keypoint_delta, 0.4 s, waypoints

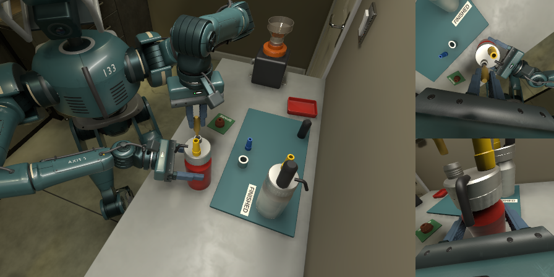R -24 563 371, 97 23 0, 0 0 -100, 74. L -27 408 391, -1 100 0, -97 -1 -23, 17. Base. Camera 1502, 0 77 64, 100 0 0

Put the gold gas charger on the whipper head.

R500502501500501488501501511 L501510498509499505492499500 B500500500
